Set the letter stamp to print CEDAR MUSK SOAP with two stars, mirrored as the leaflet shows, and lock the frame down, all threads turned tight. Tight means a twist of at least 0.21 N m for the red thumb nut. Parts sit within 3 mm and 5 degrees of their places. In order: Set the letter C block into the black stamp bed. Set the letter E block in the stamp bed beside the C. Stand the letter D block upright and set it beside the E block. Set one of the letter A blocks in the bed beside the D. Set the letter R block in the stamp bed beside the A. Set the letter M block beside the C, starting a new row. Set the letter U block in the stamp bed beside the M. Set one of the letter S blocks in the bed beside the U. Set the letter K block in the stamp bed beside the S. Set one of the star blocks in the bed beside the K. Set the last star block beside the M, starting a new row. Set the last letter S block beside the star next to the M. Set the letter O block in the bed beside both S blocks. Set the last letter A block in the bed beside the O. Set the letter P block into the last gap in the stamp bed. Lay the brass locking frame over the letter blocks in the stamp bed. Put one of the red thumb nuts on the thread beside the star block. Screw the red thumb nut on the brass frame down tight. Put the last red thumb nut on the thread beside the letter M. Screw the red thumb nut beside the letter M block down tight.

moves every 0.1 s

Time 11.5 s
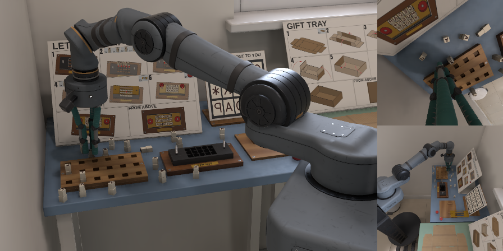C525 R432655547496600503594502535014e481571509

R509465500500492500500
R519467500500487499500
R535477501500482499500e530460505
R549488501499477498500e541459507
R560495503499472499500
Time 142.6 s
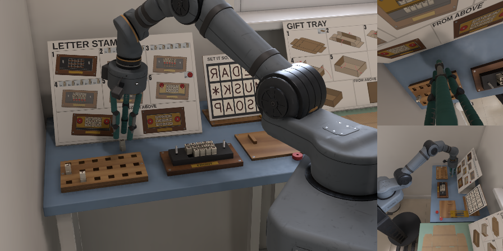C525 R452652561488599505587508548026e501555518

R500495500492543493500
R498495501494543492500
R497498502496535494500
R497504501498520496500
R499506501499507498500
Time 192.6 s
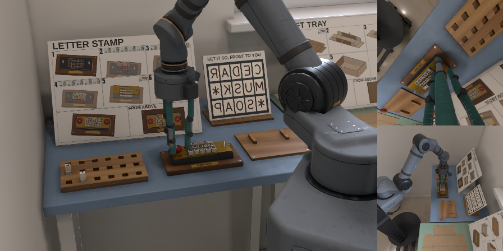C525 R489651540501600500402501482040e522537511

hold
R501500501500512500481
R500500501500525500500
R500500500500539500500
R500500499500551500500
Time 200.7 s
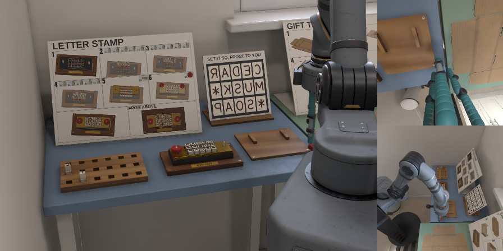C525 R582654555500600500567500574038e578531521

hold
R500501500
hold
hold
R498501502
R496503504
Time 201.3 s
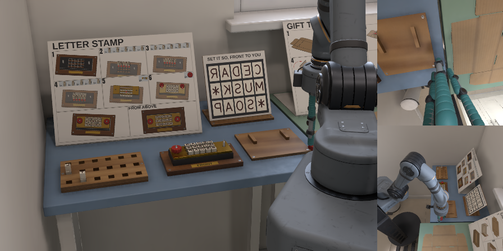C525 R582655555500600500567500574038e578532522

R497508503
R499512501
R500511500
R500508500
R500505500
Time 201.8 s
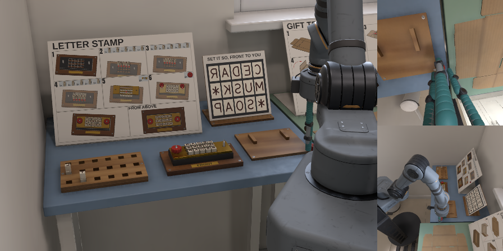C525 R581660556500600500567500574038e578534526

hold
R500501500
R500500500500500500482
hold
hold
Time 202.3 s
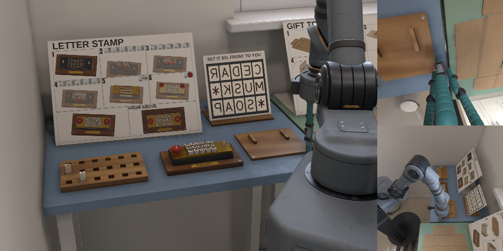C525 R581661556500600500567500574033e578535526

hold
hold
hold
hold
hold
R500488500500497500500
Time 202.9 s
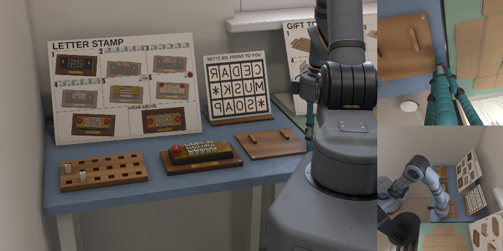C525 R581661556500600500567500574027e578535526

R499475500500492500500
R494467499500483500500
R486467498500475500500
R476474496499467500500
R467483495499462500500
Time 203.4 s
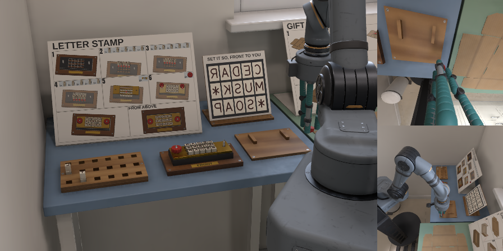C525 R575645555500600501535499594027e575527515

R464492496500460500500
R464497496500459500500
R464500495499458500500
R465500496500458500500
R465500496500459500500
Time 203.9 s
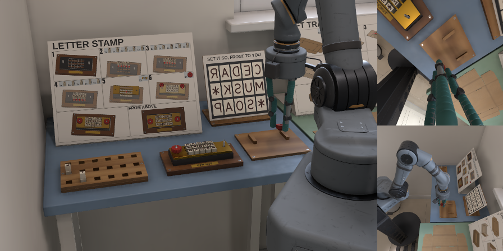C525 R556643553501600500459500591027e565526512

R465500496500459501500
R465500496500459501500
R463500496500458500500
R459500495500458500500
R457500495500460500500
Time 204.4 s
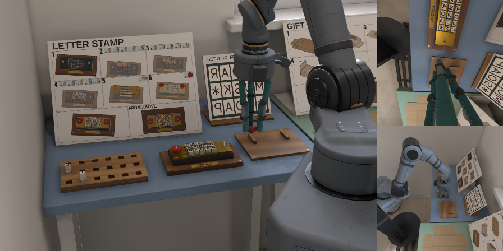C525 R535643550500600500406500535027e555527512

R458502495500466501500
R463503495500474501500
R477505497500486501500
R490505500
hold
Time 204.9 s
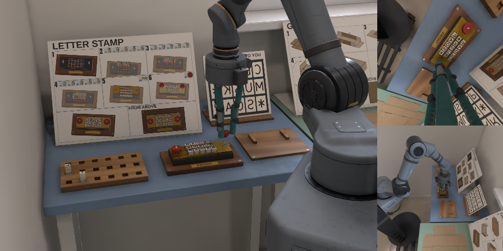C525 R520645548500600500400500496027e545530513

R501501500
hold
hold
hold
R501501500
R502502500
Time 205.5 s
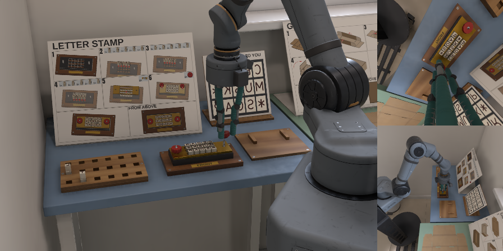C525 R520645548499600500400499497027e545530513

R502504500
R501505500
R500505500
R500500500
hold
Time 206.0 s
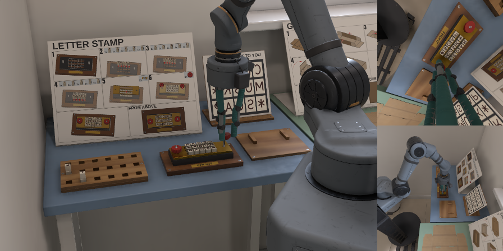C525 R521647548499600500400499497027e545530513

hold
hold
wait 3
R499499500500500499500
R499498500
R500500500
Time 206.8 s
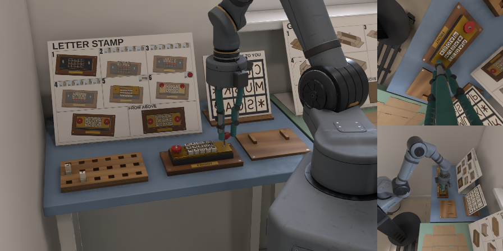C525 R520646548500600500400500497027e545530513

R501503500
R501505500
R500506500
R500500500
hold
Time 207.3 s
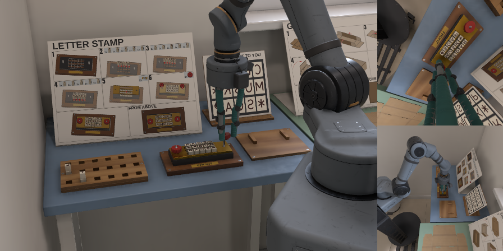C525 R520647548500600500400500497027e545530514

hold
hold
hold
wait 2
R500499499501499500500
hold
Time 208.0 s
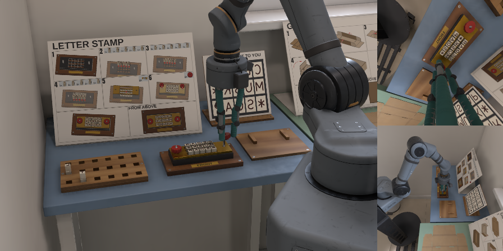C525 R521647548500600500400500497027e545530513

R500501500
R500504501
R500505501
R500500500
hold
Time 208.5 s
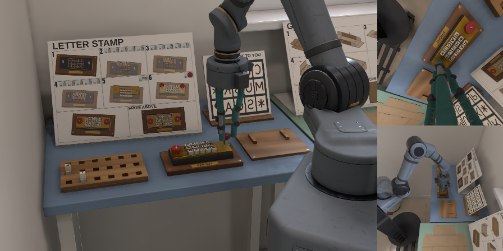C525 R521647548500600501400500496027e545530513

hold
R500500500
hold
hold
R500499501
R501498501499500501500
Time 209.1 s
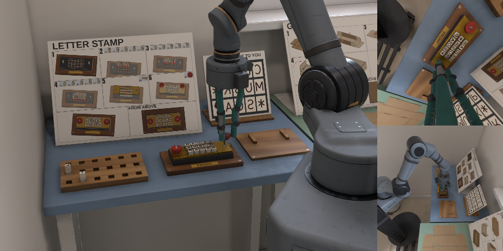C525 R521647548500600501400500496027e545530513

R501499501
R500503501
R500505500
R500505500
R500500500
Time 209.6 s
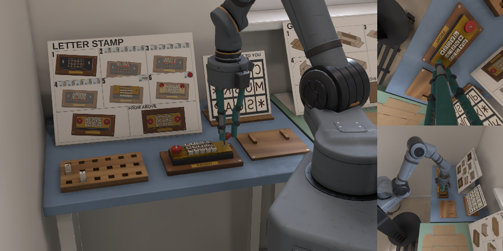C525 R521647548499600500400499496027e545531514

hold
hold
hold
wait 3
R500501500
R500502500
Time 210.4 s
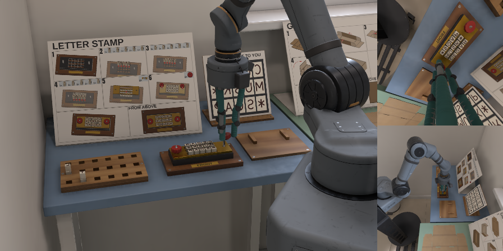C525 R521647548499600500400499496027e545530514

R500503500
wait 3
R500502500
hold
R501502500
R501502499
R500502499
hold
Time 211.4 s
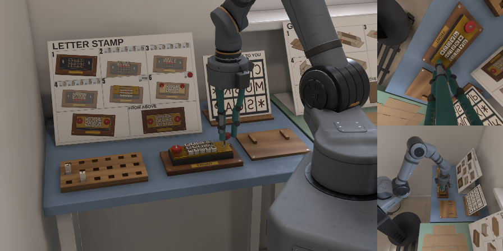C525 R521647548499600500400499496027e545530514

R499503499
hold
R499502500
hold
R499502501
hold
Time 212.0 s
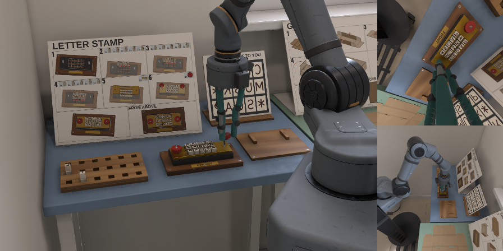C525 R521647548500600500400500496027e545531514

R500502502
R501502501
R502502501
R503503500
R504502500
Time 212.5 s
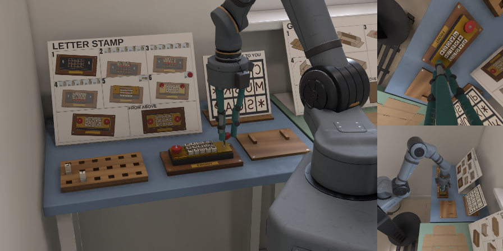C525 R521647548499600500400499496027e546531514

R504502499
R504503498
R503503497
R503503496
R502502495
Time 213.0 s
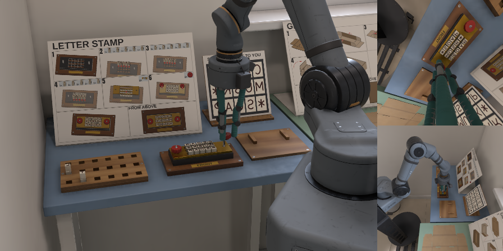C525 R521647548498600501400498496026e546530513

R502503495
R500503495
R499503495
R498503496
R497503497
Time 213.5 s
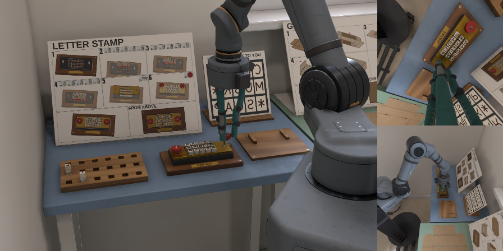C525 R521647547500600501400500496026e545530513

R497503498
R496502499
R497502501
R498502503
R499502504
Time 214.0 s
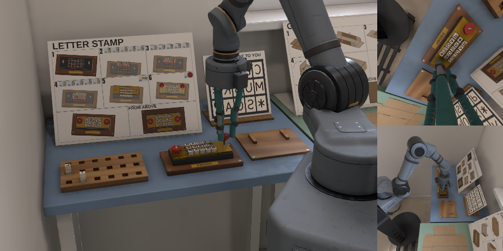C525 R520647548500600500400500496026e544531514

R501502502
R502501499
R502501498
R501502499
R501503499
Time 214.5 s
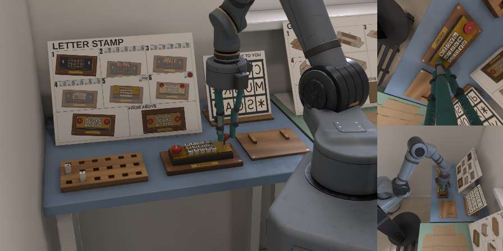C525 R520648548499600500400499496026e545531514

R501503500
R501503500500501500500
R500502500
R500502500500500500500
hold
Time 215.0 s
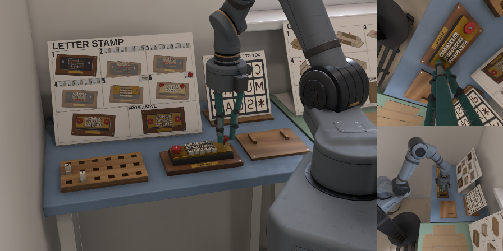C525 R520649548499600500400499497026e544531514

R500502500
R500502500500500501500
R500502500
R500502500
hold
R499502500
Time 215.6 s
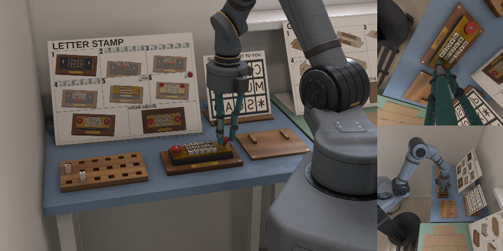C525 R520650548498600500400498497026e544532515

R500503500
hold
R500503500
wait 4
R500500500500500500500
hold
hold
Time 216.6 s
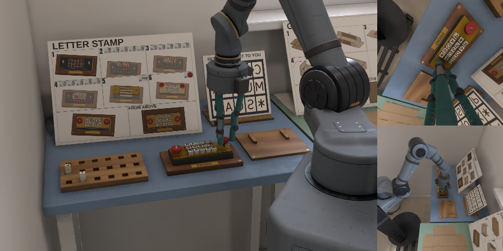C525 R520650548498600500400498496026e545532515

hold
hold
R500501500500511500500
R500501500499524499500
R500502500499539499500
R500502500498550499500
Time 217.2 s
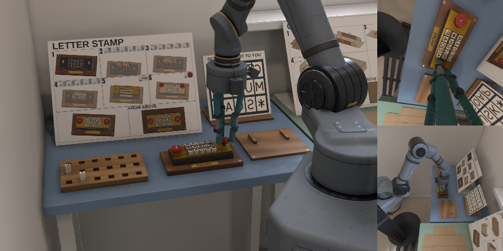C525 R520650548498600500405498530026e543531515

R500503500499555499500
R500503500499556499500
R499503500499556500500
R499503501499556500500
R499503501499556500500
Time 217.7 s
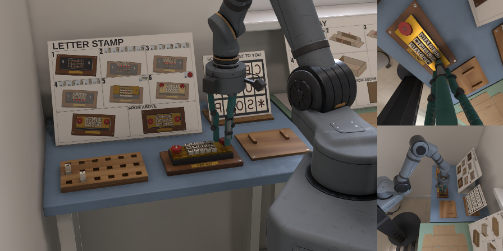C525 R520650548500600500478500597026e540531515

R499503501499557501500
R499502501500557501500
R500501501500556499500
R500501501500556500500
R500500501500556501500
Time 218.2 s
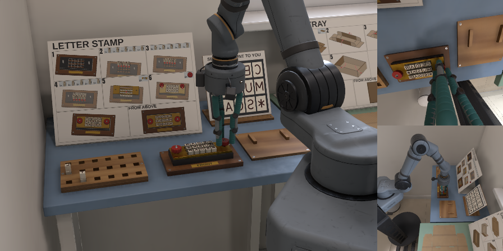C525 R520651547501600499566500575026e537531514

R500500501500556500500
R500500501500556500500
R500501501500556500500
R500501501500556500500
R500501501500556500500
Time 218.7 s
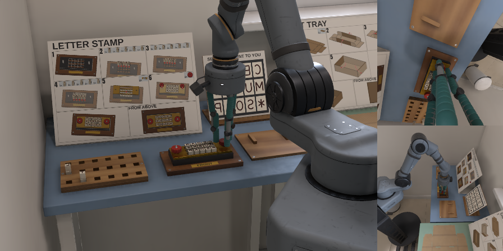C525 R520651547500600499595500469026e534530513

R500501501500556500500
R500501501500556500500
R500501501500556500500
R500501501500556500500e499500499
R500501501500556500500
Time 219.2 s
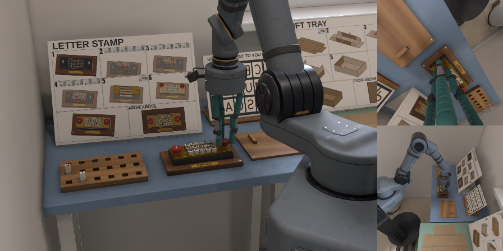C525 R520651547500600500520500402026e532531512

R500501501500556500500
R500501501500556500500
R500501501500556500500
R500501501500553500500
R500501501500533500500
